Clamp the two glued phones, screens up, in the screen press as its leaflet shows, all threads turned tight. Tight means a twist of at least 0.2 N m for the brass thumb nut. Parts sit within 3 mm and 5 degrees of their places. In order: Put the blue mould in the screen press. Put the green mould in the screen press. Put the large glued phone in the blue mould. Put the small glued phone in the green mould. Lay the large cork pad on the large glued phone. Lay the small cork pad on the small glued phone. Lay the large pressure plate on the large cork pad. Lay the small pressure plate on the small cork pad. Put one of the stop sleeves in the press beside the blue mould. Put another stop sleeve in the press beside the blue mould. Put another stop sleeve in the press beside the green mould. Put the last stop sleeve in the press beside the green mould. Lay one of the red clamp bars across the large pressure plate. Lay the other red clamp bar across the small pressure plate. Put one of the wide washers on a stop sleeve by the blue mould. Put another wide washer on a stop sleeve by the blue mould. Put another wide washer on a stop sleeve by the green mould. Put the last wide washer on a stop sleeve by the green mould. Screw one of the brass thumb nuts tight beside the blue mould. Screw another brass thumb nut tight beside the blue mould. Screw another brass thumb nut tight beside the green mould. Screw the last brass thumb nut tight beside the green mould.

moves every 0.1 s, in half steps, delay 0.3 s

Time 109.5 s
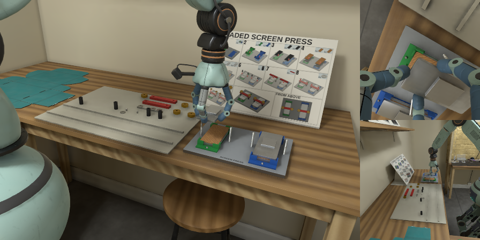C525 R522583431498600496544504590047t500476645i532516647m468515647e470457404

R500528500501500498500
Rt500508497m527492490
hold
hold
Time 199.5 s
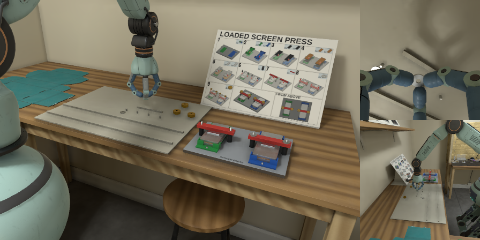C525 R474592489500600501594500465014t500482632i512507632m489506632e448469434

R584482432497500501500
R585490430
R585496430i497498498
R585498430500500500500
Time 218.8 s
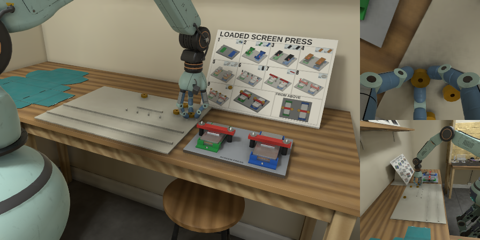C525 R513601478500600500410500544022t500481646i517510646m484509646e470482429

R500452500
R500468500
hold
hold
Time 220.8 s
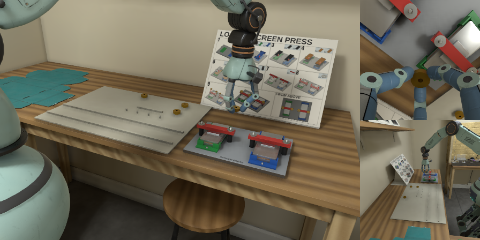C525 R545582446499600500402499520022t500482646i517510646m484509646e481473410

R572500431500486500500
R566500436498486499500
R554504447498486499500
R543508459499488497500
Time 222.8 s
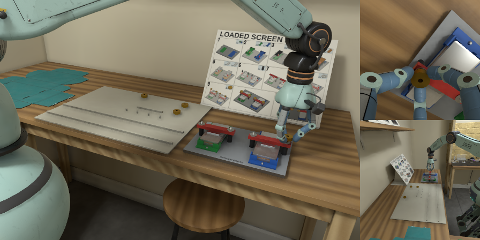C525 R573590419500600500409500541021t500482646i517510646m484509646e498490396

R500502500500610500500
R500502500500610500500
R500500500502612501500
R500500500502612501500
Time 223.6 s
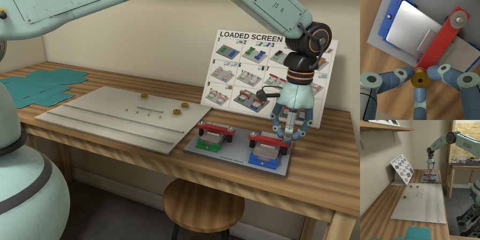C525 R573590419500600500549500587021t500482646i517509646m484509646e498490396

R502502501502612501500
R502502501503610499500
R502500501501612498500
R502500501500612500500
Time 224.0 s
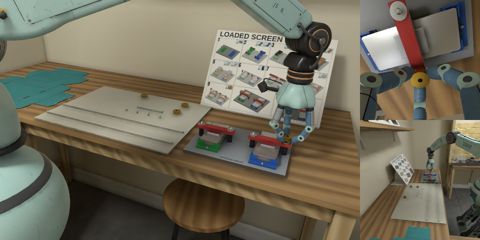C525 R573590419500600499597500523021t500481646i517509646m484509646e498490396

R502502501502610501500
R502500501502610501500
R502500501500610500500i487495494m512492494
R502502501500610500500
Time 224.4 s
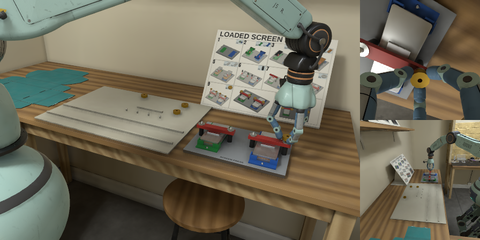C525 R573590419500600500583500444021t500481646i516509645m484509646e499490396

R500500500500612500500
R501500498500612500500
R501502498500610500500
R500502500500612500500t500508497i491495496m510494496
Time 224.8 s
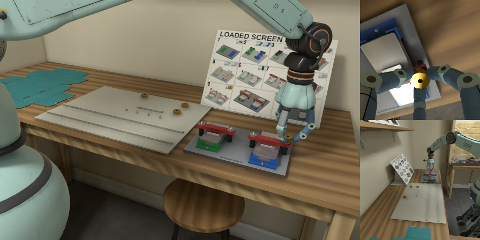C525 R573590419499600500514500401021t500482646i516510645m484509646e499491396

R500502500500610500500t500503499i497498499m503498499
R500502500500602500500t500499500i501501500m499500500
R500502500500564500500t500497500i502502500m497501500
R500502500500524500500t500496500i503502500m497501500
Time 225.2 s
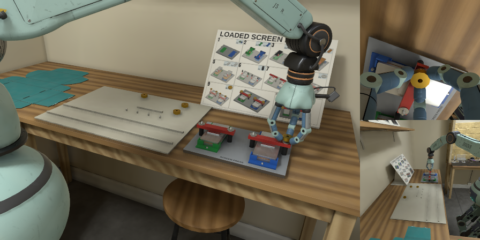C525 R573590419500600500436500423022t500482646i517510646m484509646e499490396

hold
Ri501501500m498501500
R500498500500496500500t500499500i501500500m498501500
R500498500500484500500t500499500i501500500
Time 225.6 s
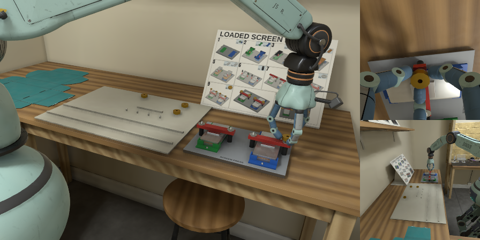C525 R573590419500600500412500453028t500478646i519511646m481510647e499490396

R501498498500466500500m499501500
R501498498500434500500t500499500
R500500500500408500500
R500500500498394499500i501501501
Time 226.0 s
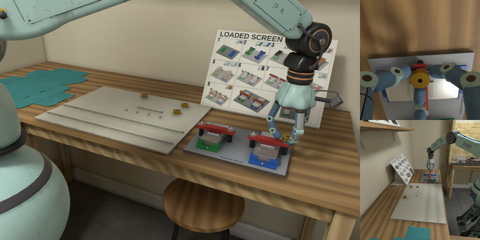C525 R573590419500600500416500446031t500477646i520512646m479512647e498490396

R500500500498392499500
R500500500500392500500
R500500500500392500500
R500500500500394500500
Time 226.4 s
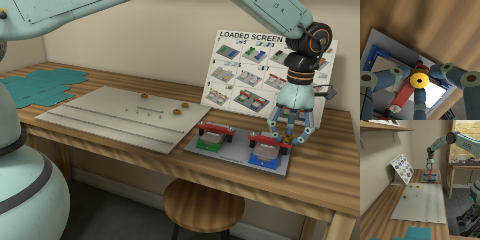C525 R573590419500600500469500405033t500476646i521512646m479512647e499490396

R500500500500392500500
R500500500500392500500
R500500500500392500500
R500500500500390500500
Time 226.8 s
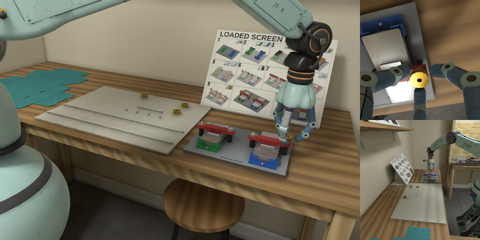C525 R573590419500600500548500412033t500476646i522513647m479512647e498490396

R500500500498394499500
R500500500498392499500
R500500500500392500500
R500500500500392500500
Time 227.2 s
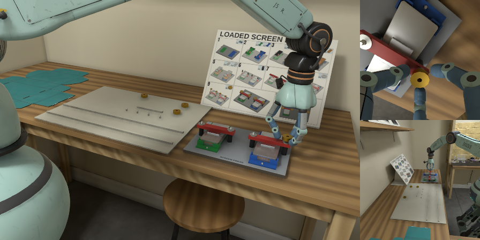C525 R573590419500600500597500474033t500476646i522513647m479512647e499490396

R500500500500392500500
R500500500498390499500
R500502500498390499500
R499500502500394500500
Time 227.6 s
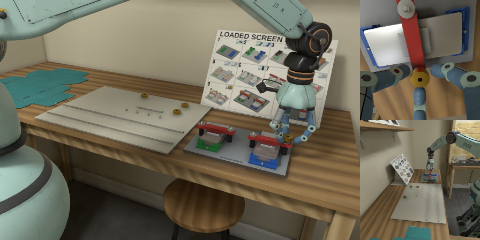C525 R573590419500600500586500551033t500476646i522513647m479512647e498490396

R500500500500394500500
R500500500498390499500
R500500500498390499500
R500500500500394500500
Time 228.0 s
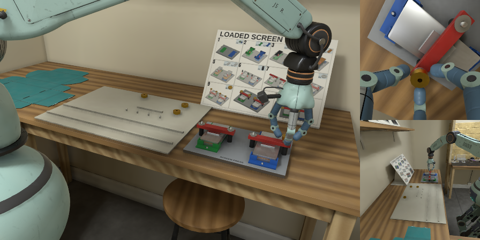C525 R573590419500600500523500597033t500476646i522513647m479512647e498490396

R500500500500392500500
R500500500498392499500
R500500500498392499500t500505500i495497500m504498500
R500500500500390500500
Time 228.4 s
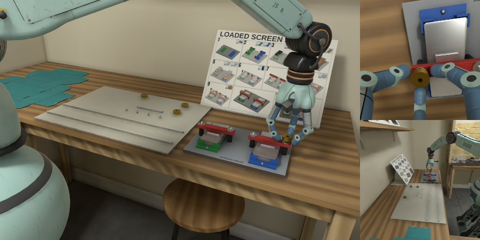C525 R573590419500600500445500583033t500476646i522513647m479512647e498490396

R500500500500398500500i495497500m504498500
R500500500498438499500t500505500i495497499m505497500
R500500500500476500500t500505500i499499499m505497500
R500500500500496500500t500502499i496497498m504498498
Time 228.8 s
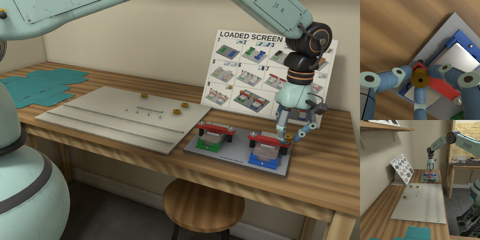C525 R573590419500600500402500518026t500480647i518511647m482511647e499490396

R500502500500508500500t500506496i490494495m509496495
R500502500500546500500t500509495i487491493m513494493
R500500500500588500500t500507497i490493495m510495495
R500498500500608500500i489495495
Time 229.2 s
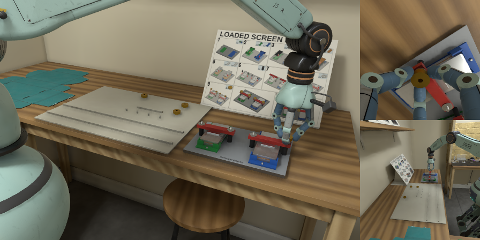C525 R573590419500600500400500499023t500481647i517510647m483509647e499490396

R500498500500612500500t500508497i488495495m509493495
R500500500502610501500t500509496i486494494m511492494
R500500500502610501500t500510495i485493493m512491493
R500498500500612500500m512492493
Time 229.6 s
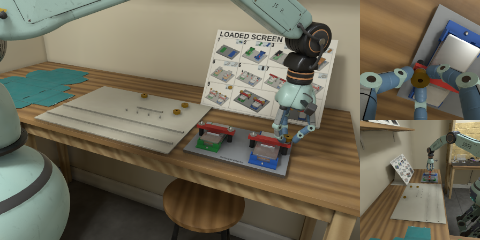C525 R573590419500600500419500559022t500481646i517509647m484510646e498490396

R500498500500610500500
R500498500500612500500
R500498500500612500500
R500498500502612501500
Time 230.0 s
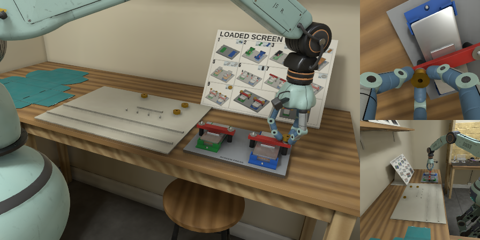C525 R573590419500600500489500599021t500482646i516509647m484509646e498490396

R500498500502610501500
R500498500500610500500
R500498500500612500500
R500498500500612500500
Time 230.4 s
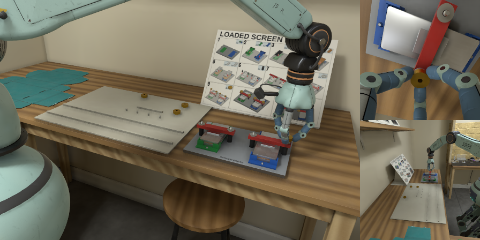C525 R573590419500600500566500576021t500482646i516509647m484509646e498490396

R500498500500612500500
R500498500500610500500
R500498500501610498500
R500498500501610498500
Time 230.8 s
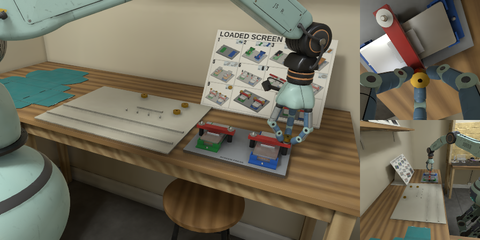C525 R573590419500600499600500502021t500482646i516509647m484509646e499490396

R500498500502608501500
R501498498502612501500
R501498498500612500500
R500498500500612500500
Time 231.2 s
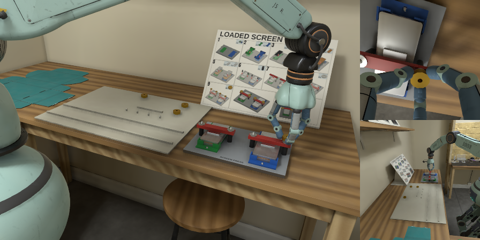C525 R573590419500600500570500428021t500482646i516509647m484509646e498490396

R500498500500612500500
R500498500500612500500
R500498500500612500500t500508497i489495495m509494495
R500498500500610500500t500503499i496498499m503498499
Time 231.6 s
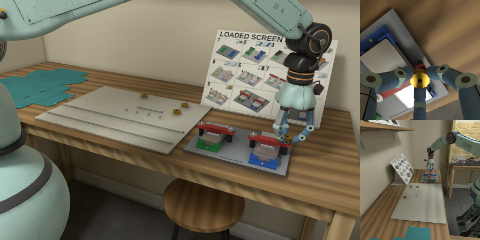C525 R573590419500600500494500400021t500481646i516509647m484509646e499490396

R500498500500604500500t500499500i501500500m499500500
R500498500500566500500t500497500i503501500m497501500
Rt500496500i503502500m497502500
R500500500500504500500
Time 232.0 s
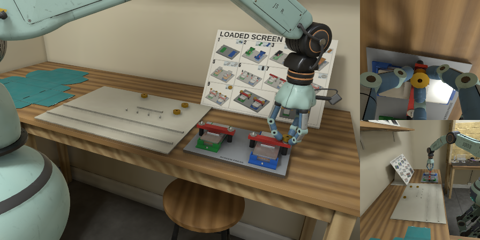C525 R573590419500600500422500437022t500481646i517509647m483510647e499490396

Ri503502500
Rt500499500m499501500
R500500500500492500500t500499500
R500500500500454500500
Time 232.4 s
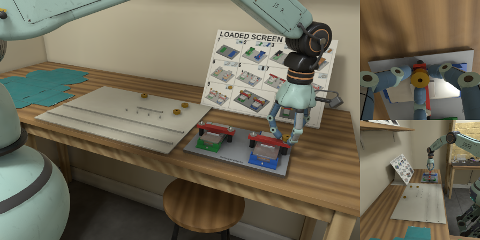C525 R573590419500600500412500453030t500477646i520511647m480511647e498490396

R500500500500412500500m499500500
R500500500500392500500
R500500500500392500500
R500500500500388500500
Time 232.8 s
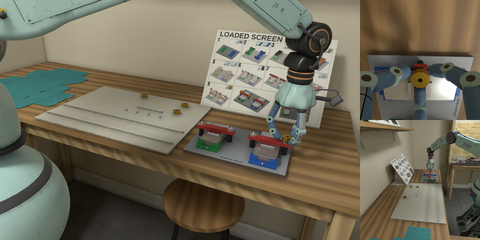C525 R573590419500600500425500433032t500476646i521512647m480512647e498490396

R500502500500388500500
R500500500500390500500
R500500500500388500500
R500500500500390500500
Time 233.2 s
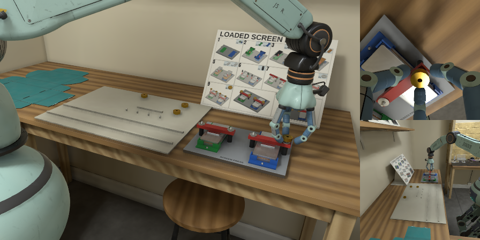C525 R573590419500600500497500400033t500476646i521512647m479512647e499490396

R500500500498388499500
R500500500498388499500
R500500500500390500500
R500500500500390500500
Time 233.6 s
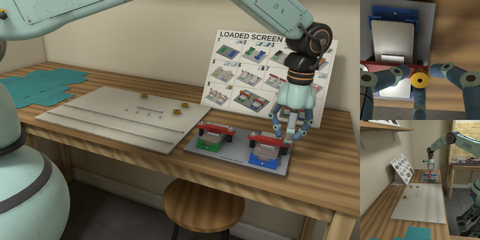C525 R573590419499600500572500431033t500476646i521512647m479512647e499491396

R500500500500388500500
R500500500500392500500
R500500500500390500500
R500500500500390500500
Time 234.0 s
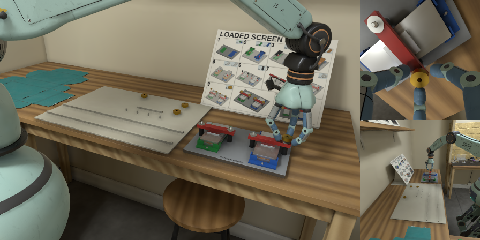C525 R573590419500600500600500507033t500476646i522512647m479512647e498490396

R500500500498388499500
R500500500498390499500
R500500500500390500500
R500502500500390500500
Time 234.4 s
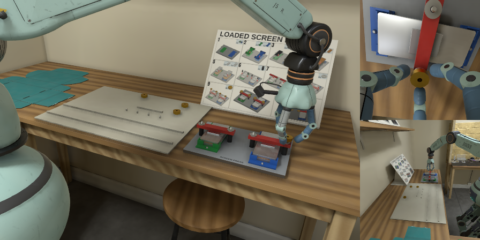C525 R573590419500600500563500578033t500476646i522512647m479512647e499490396

R500502500498388499500
R500500500498390499500
R500498500500388500500
R500500500500388500500
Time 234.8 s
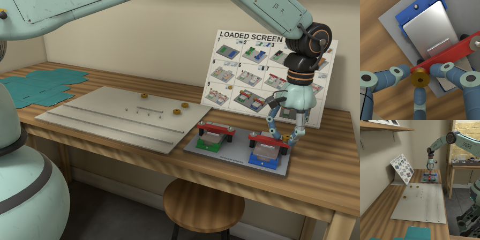C525 R573590419500600500485500599033t500476646i522512647m479512647e499490396

R500500500498390499500t500504500i495498500m505498500
R500500500498388499500
R500500500500396500500t500504500i495498500m505498500
R500500500500436500500t500504501i495497500m505497500
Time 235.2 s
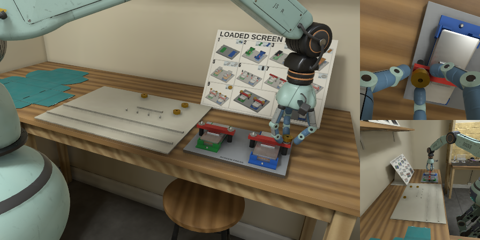C525 R573590419500600500417500556033t500476646i521512647m479512647e499490396

R500500500500476500500t500505500i499499499m500500499
R500500500500496500500t500501500i497498499m502499499
R500502500500508500500t500504497i492495496m508496496
R500500500500546500500t500508495i487492493m514493493
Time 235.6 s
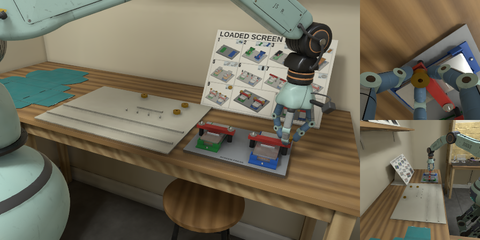C525 R573590419500600500400500499024t500481647i517511648m483510647e499490396

R500500500500588500500t500511495i485491492m516492492
R500500500500606500500m514492493
R500498500500610500500t500510496
R500498500500610500500m513491493
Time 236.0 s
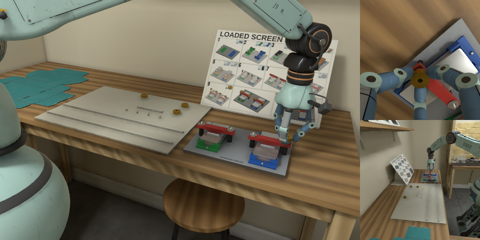C525 R573590419500600500402500522022t500481646i517509647m484510646e499490396

R500500500502612501500
R500500500502610501500
R500498500500612500500
R500498500500612500500
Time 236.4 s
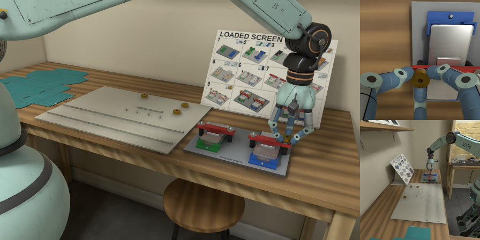C525 R573590419500600500450500586021t500482646i516509647m484509646e498490396

R500498500500610500500
R500498500500612500500
R500500500500612500500
R500498500503610499500
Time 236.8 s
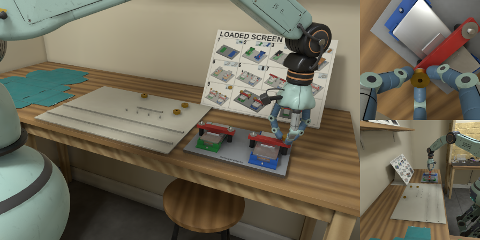C525 R573590419500600500530500596021t500482646i516509647m484509646e498490396

R500498500503610499500
R500498500500612500500t500510495i485493492m513492493
R500498500500612500500
R500498500502610501500
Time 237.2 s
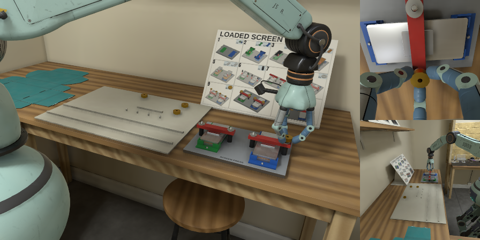C525 R573590419500600500590500543021t500481646i516509647m484509646e498490396

R500498500502610501500
R500498500500610500500
R500498500500610500500
R500498500500610500500
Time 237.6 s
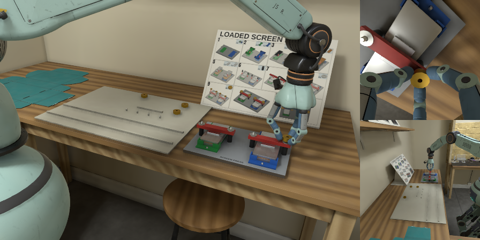C525 R573590419499600500592501462021t500481646i516509647m484509646e499490396

R500498500500612500500
R500498500500612500500
R500498500500612500500
R500498500500612500500
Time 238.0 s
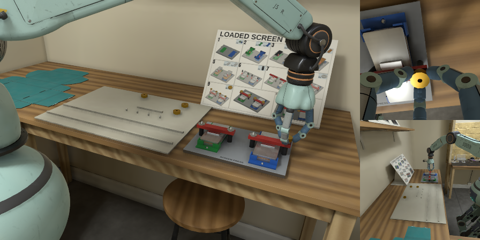C525 R573590419499600500535500406021t500481646i516509647m484509646e499491396

R500498500501612498500t500508497i489495495m510494496
R500498500501612498500t500503499i496498499m504498499
R500498500500604500500t500499500i501500500m499500500
R500498500500564500500t500497500i503501500m498501500
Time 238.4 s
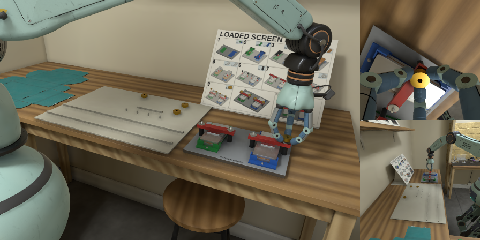C525 R573590419500600500454500411021t500482646i516509647m484509646e499491396

R500500500500524500500t500496499i503502499m497502499
Rm497501499
Rt500498500
R500500500500492500500i502501500m498501500
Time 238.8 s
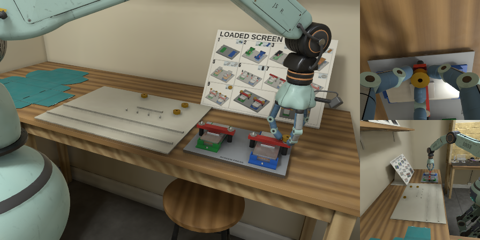C525 R573590419501600500412500452026t500479646i518510647m482511647e498490396

R500500500500454500500t500499501
R500500500500412500500
R500500500500392500500
R500500500500390500500
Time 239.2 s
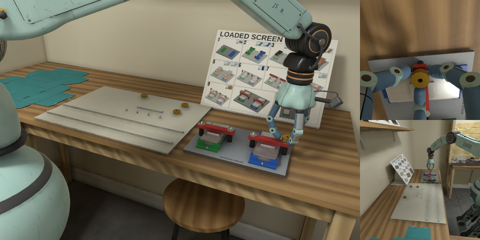C525 R573590419500600500415500447031t500477646i520512646m479512646e498490396

R501500498498390499500
R501500498498390499500
R500500500500388500500
R499500502500388500500
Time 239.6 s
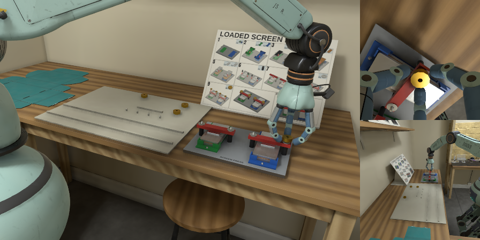C525 R573590419500600500477500403033t500476647i521512646m479512646e499490396

R500500500500388500500
R500500500500390500500
R500502500498388499500
R500500500498390499500
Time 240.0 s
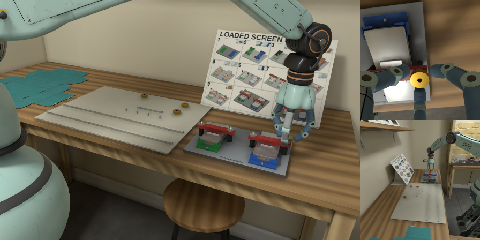C525 R573590419500600500556500417033t500476647i521512646m479512646e499490396

R500500500500390500500
R500500500500388500500
R500500500500392500500
R500500500498390499500
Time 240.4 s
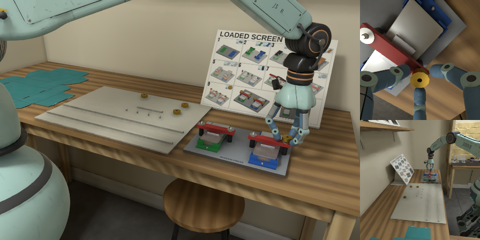C525 R573590419500600500599500487033t500476647i521512646m479512646e498490396

R500500500498388499500
R500500500500390500500
R500500500500390500500
R500500500498390499500
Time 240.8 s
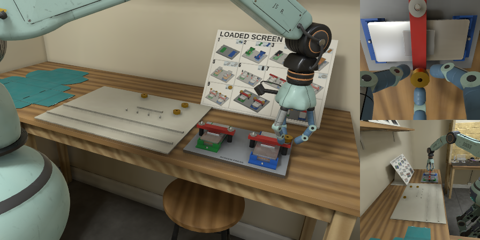C525 R573590419500600500577500564033t500476647i521512646m479512646e498490396

R500500500498390499500
R500500500498390499500
R500500500500388500500
R500500500500390500500
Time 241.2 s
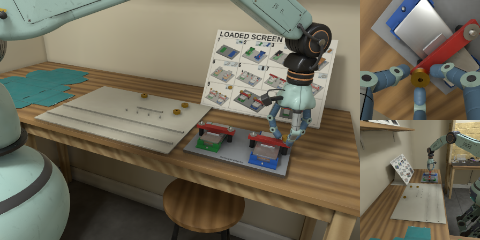C525 R573590419500600500506500600033t500476647i521512646m479512646e498490396

R500502500498390499500
R500500500498388499500t500505500i496498500m504498500
R500500500498390499500
R500500500500398500500t500505500i496498500
